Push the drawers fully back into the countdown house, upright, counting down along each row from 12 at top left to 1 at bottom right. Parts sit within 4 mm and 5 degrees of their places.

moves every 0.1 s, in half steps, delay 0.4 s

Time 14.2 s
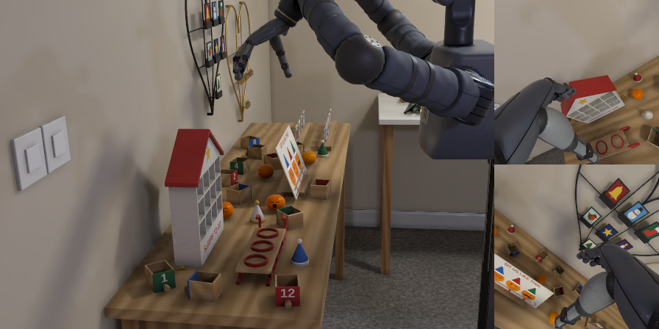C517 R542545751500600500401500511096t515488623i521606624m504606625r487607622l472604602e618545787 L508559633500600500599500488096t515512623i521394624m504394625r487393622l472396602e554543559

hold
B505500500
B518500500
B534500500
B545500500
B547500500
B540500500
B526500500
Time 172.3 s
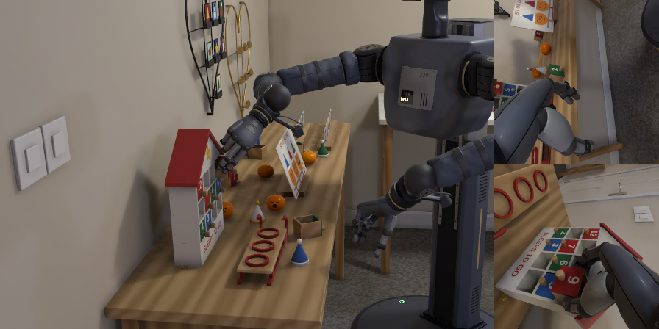C517 R482619643434574512481500402045t514515624i523575625m506575625r489543555l478542551e513586741 L566659598461591485534500406072t515497624i524410626m506410626r490460566l479461559e662581577

R526500497501500502500t500490500i500512500m500512500r500499502l500499501
R543500496501500504500t501492500i500512500m500512500r500498506l501498505
R547502504501500504500r500498505l501499504
R540504516502500506500r500498507l501499506
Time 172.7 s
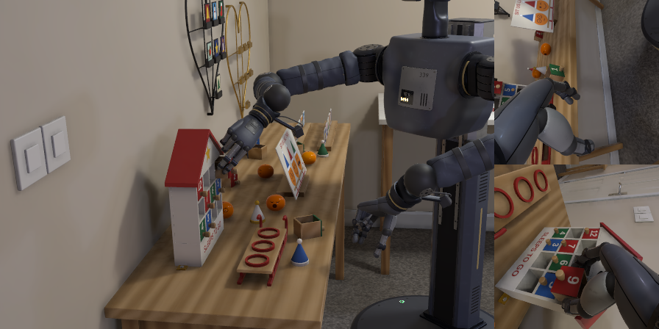C517 R482619643434574512481499402050t514512624i524577626m506577626r489543555l478542551e513587741 L566659598461591485534500406072t515497624i524410626m506410626r490460566l479461559e662581577

R524506533502500506500
R504506543502500506500r500499505l501499504e496498538
R481504536r500500502l500500502e496494538
R465500524499500502500l500500501e498492530
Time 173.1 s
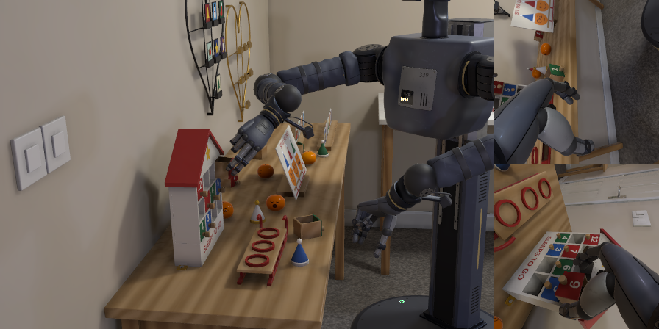C517 R490619643432572513481499402071t515504625i524589626m506589626r490541560l478540555e513588740 L566659598461591485534500406072t515497624i524410626m506410626r490460566l479461559e662581577

R457498516e499494525
R457498510
R465498508r500500501
R478498504
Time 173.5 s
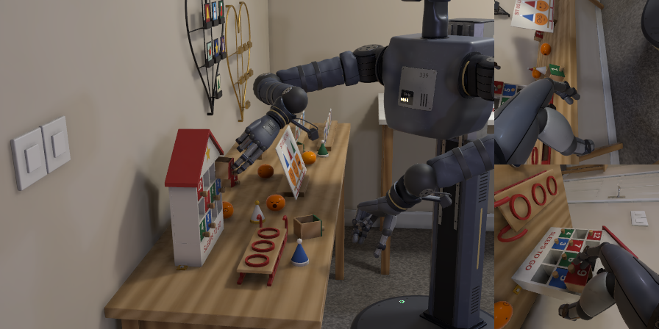C517 R492620650429570513481500402072t515503625i524590626m506590626r490540565l479539559e513588747 L566659599461591485534500406072t515497624i524410626m506410626r490460566l479461559e662581577

hold
hold
R494500502m499501500
hold
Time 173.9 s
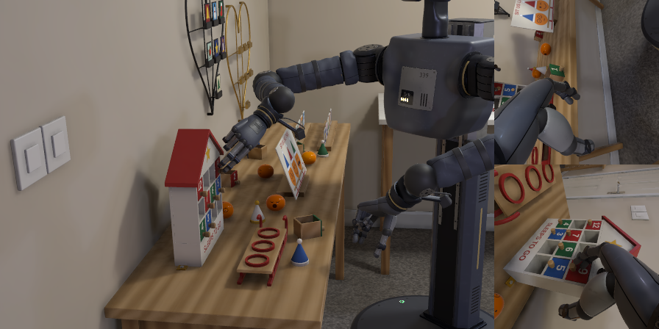C517 R483620653429569513481499402072t515503625i524590626m506590626r490540566l478539559e513587751 L566659598461591485534500406072t515497624i524410626m506410626r490460566l479461559e662581577

R499500502
R520498497m499501500
R542498495
R555496505499510496500
R555494520498520492500
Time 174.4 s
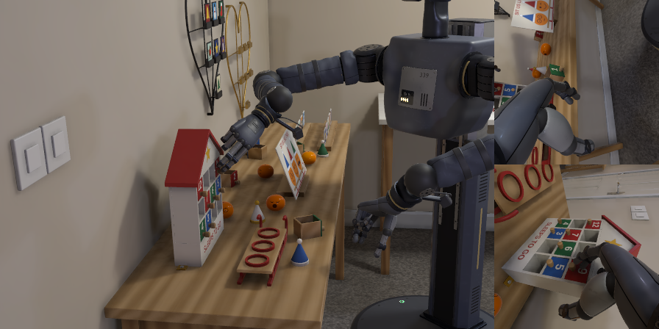C517 R482619653429569512482499402072t515503625i524591626m507590625r490540566l478539559e513587751 L567659598460591485534500406072t515497624i524410626m506410626r490460566l479461559e662581577

R539494527498528492500
R520496528495534491500
R511498526493536491500
R508498529493536491500e501500487
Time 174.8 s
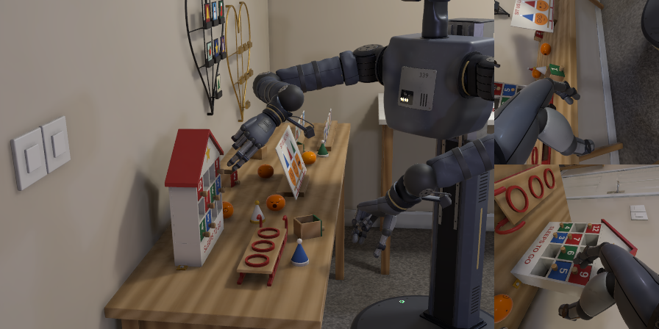C517 R491619654431571515477498403073t515503625i524590626m506591625r490540566l478539559e513587749 L566659598461591485534500406072t515497624i524410626m506410626r490460566l479461559e662581577

R507496533492536494500e500500494
R506496538491536496500e501504498
R505498540491536496500
R502496543489536499500
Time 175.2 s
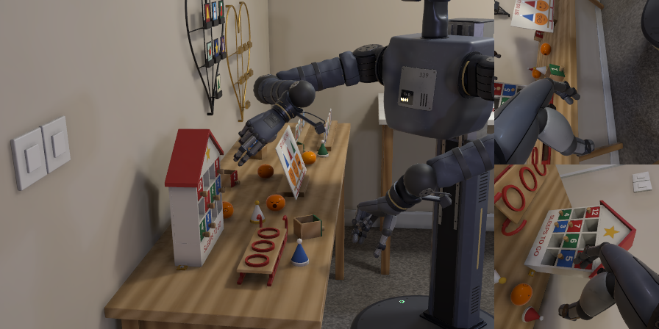C517 R496618661441576528453497412073t515503625i524590626m506591625r490540566l478539559e513589746 L566659598461591485534500406072t515497624i524410626m506410626r490460566l479461559e662581577

R503498547490536501500
R502500551490536501500
R498498554488534501500e500502523
R499498556488534501500e493464527
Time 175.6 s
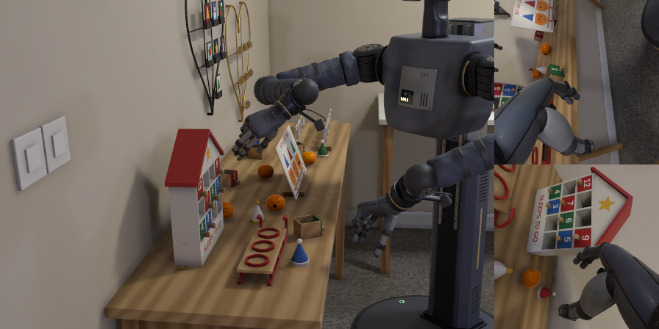C517 R497618668451580536434493426073t515503625i524590626m506591625r490540566l478539559e513590746 L566659598461591485534500406072t515497624i524410626m506410626r490460566l479461559e662581577

R498500561488534501500e489428534
R497500565488534503500e490416540
R496500568488536503500e496428538
R495500570486536502500e501442539
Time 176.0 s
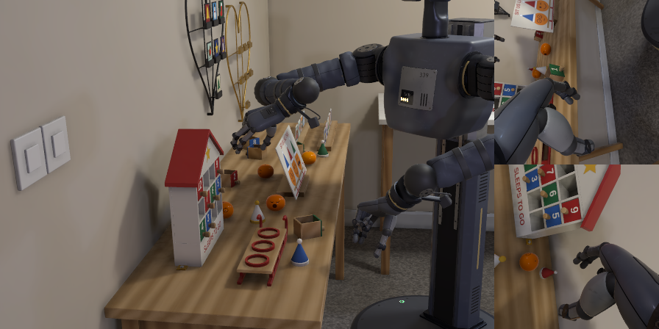C517 R498618681463583540415486450073t515503625i524590626m506591625r490540566l478539559e514591750 L566659598461591485534500406072t515497624i524410626m506410626r490460566l479461559e662581577

R495502572486534502500e507452546 Le500498500
R496504574487534504500e509460547
R494504576487534504500e513472553
R495506578485534504500e517484560
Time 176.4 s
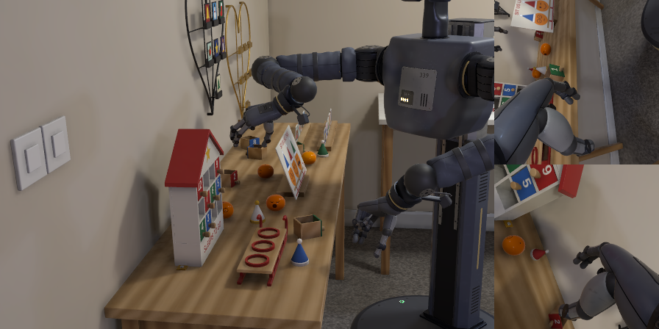C517 R498618695471587541405480475073t515503625i524590626m506591625r490540566l478539559e512576758 L566659598460591485534500406072t515497624i524410626m506410626r490460566l479461559e662581577

R495506580485532504500e521490563
R493506581487532504500e524496564
R493508581485534504500e527504569
R494508583485534506500e532510570
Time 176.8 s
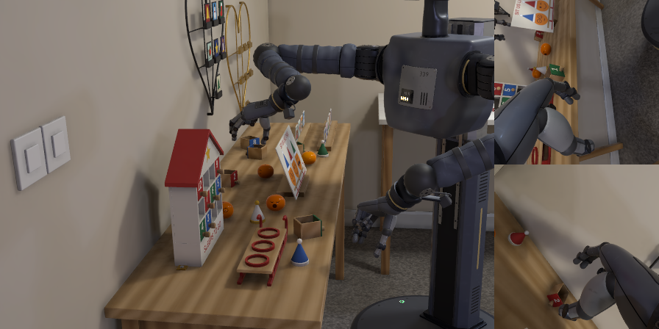C517 R497619712479590537403476503073t515503625i524590626m506591625r490540566l478539559e514567769 L566659599461591486534500406072t515497624i524410626m506410626r490460566l479461559e662581577

R496508584485532506500
R496510584485532506500
R496512582485532506500
R498514582485532506500
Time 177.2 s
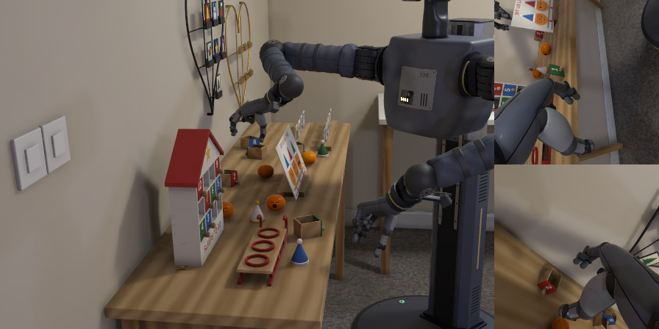C517 R495621729484594531408475530073t515503625i524590626m506591625r490540566l478539559e519566784 L566659598461591485534500406072t515497624i524410626m506410626r490460566l479461559e662581577

R498514584485532506500
R500514583485532506500
R502514581483532507500
R501516579484532509500
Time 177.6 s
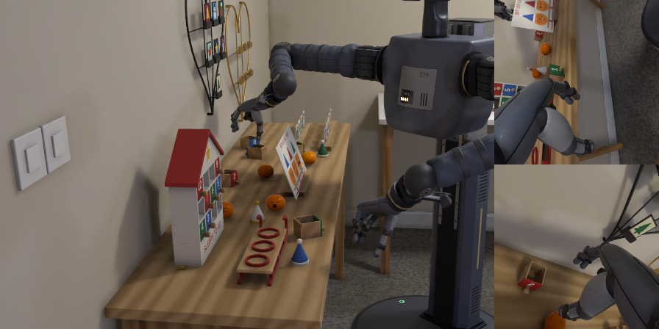C517 R495623747486596523419476554073t515503625i524590626m506591625r490540566l478539559e529570800 L566659599461591485534500406072t515497624i524410626m506410626r490460566l479461559e662581577

R501516579486532508500
R503516578488532508500e560514537
R506518575488532508500e559518533
R508520573486534510500
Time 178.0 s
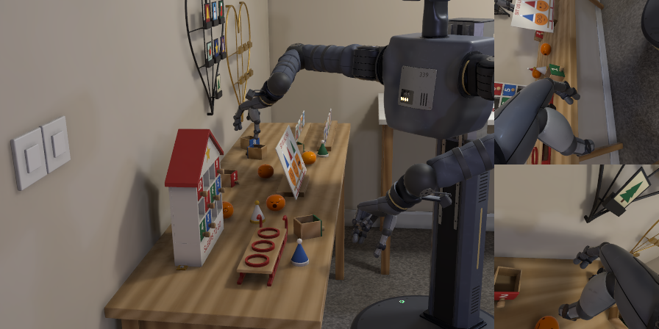C517 R495627765486598514436481574073t515503625i524590626m506591625r490540566l478539559e542573813 L566659599461591486534500406072t515497624i524410626m506410626r490460566l479461559e662581577

R507520571488534510500
R509520570488534510500
R510520566490534509500
R511520563491534511500
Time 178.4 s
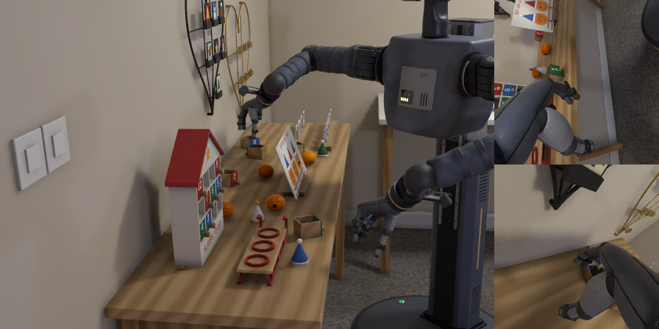C517 R495630780483598508455485588073t515503625i524590626m506591625r490540566l478539559e555576822 L566659598461591485534500406072t515497624i524410626m506410626r490460566l479461559e662581577

R512522559493534510500
R512522557493534510500e531516508
R513520553495534512500
R514520550495534512500
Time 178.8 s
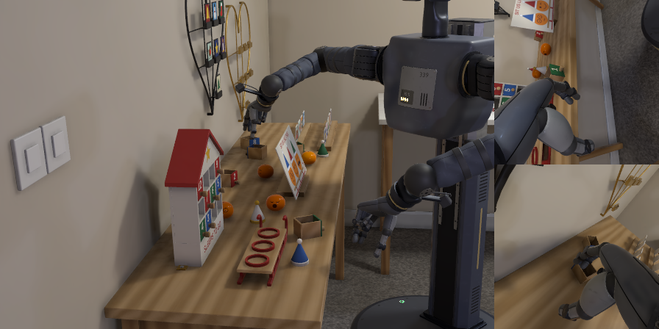C517 R497635796477597504483492598073t515503625i524590626m506591625r490540566l478539559e566578827 L566659599461591485534500406072t515497624i524410626m506410626r490460566l479461559e662581577

R515520546497536511500
R514520542499536513500
R513522540501536512500
R515524539503534512500
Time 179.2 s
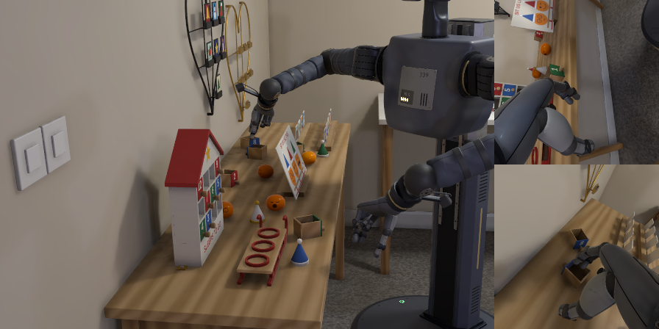C517 R499640809470595506509497600073t515503625i524590626m506591625r490540566l478539559e573581829 L566659599461591485534500406072t515497624i524410626m506410626r490460566l479461559e662581577

R516526535502524508500
R514526529502514506500
R509516516
R504506505500502500500
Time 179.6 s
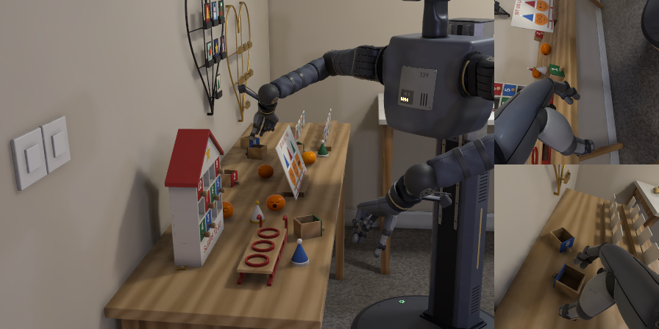C517 R502644817464592513533500594073t515503625i524590626m506591625r490540566l478539559e575582829 L566659599461591485534500406072t515497624i524410626m506410626r490460566l479461559e662581577

hold
hold
R500516500t500504500i500497500m500496500
R501532498i500496500m500495500e491510496
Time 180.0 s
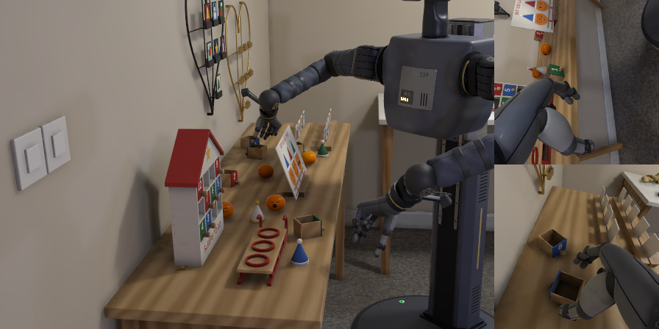C517 R504649824462590519545500589073t515503625i524590626m506591625r490540566l478539559e577583830 L566659599460591485534500406072t515497624i524410626m506410626r490460566l479461559e662581577

R501540498t500504500m500495500
R500538500t500504500i500496500m500495500
R501528502t500504500i500496500m500495500
R500518500t500504500i500496500m500495500
